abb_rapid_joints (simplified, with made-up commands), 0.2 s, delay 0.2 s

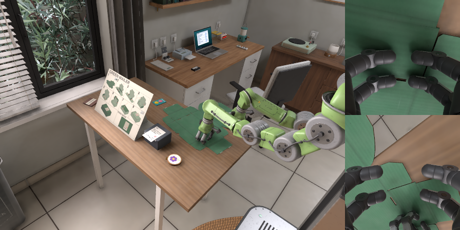R joints -14 -17 66 58 132 121 7, 510 -116 69, 16 -7 -98, -80 57 -17, 45, tips 18 -31 131, 18 31 131, -18 31 131, -18 -31 130. L joints -16 28 29 29 147 105 73, 600 43 -1, 0 -1 -100, 0 100 -1, 17, tips 18 17 129, 18 -16 129, -18 -16 129, -18 16 129. Torso joints 696. Base. Camera 107 974 953, 50 -62 -60, -74 -67 7
T_ROB_R: MoveAbsJ [-14.1,-17.5,65.9,57.6,132.5,121.2,6.5], v10, fine, tool0;
T_ROB_R: g_MoveTo 45.3;
T_ROB_R: Set_thumb [18.4,-30.6,131.0];
T_ROB_R: Set_index [18.4,30.7,130.7];
T_ROB_R: Set_middle [-18.4,30.7,130.7];
T_ROB_R: Set_ring [-18.4,-30.5,130.3];
T_ROB_L: MoveAbsJ [-16.4,28.3,29.0,29.5,147.2,105.1,73.4], v10, fine, tool0;
T_ROB_L: g_MoveTo 16.7;
T_ROB_L: Set_thumb [18.4,17.1,129.0];
T_ROB_L: Set_index [18.4,-15.6,129.1];
T_ROB_L: Set_middle [-18.4,-15.5,129.1];
T_ROB_L: Set_ring [-18.4,15.7,128.9];
Set_torso [695.8];
Set_base [0.0,0.0,0.0];

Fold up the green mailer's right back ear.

T_ROB_R: MoveAbsJ [-15.3,-14.2,61.0,55.5,137.6,111.0,-3.6], v100, fine, tool0;
T_ROB_R: g_MoveTo 45.1;
T_ROB_R: Set_index [18.4,31.0,130.8];
T_ROB_R: Set_middle [-18.4,31.0,130.8];
T_ROB_R: Set_ring [-18.4,-30.7,131.1];
T_ROB_L: MoveAbsJ [-16.3,30.1,25.8,28.5,148.7,102.0,74.7], v80, fine, tool0;
T_ROB_L: g_MoveTo 22.5;
T_ROB_L: Set_thumb [18.5,19.0,131.7];
T_ROB_L: Set_index [18.4,-19.6,131.9];
T_ROB_L: Set_middle [-18.4,-20.7,132.0];
T_ROB_L: Set_ring [-18.4,19.8,131.8];
Set_torso [694.9];
Set_base [-0.1,0.0,0.0];
